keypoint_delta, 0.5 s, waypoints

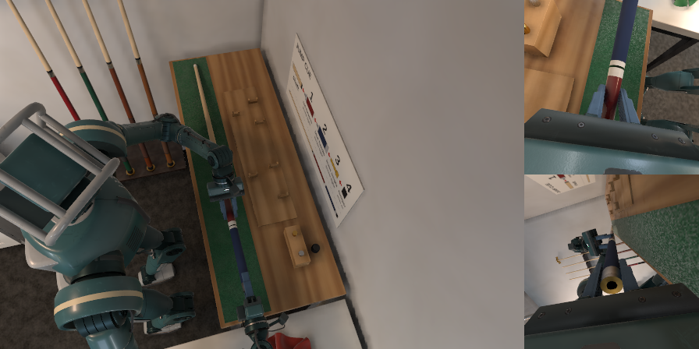R 10 1101 231, -24 11 96, -2 99 -11, 28. L -45 1122 442, 15 81 -56, -97 0 -25, 24. Base. Camera 1217, 5 88 47, 100 -5 0

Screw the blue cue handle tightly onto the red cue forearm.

R499500502516541499481459499 L499499499525500506480500495 B500500500
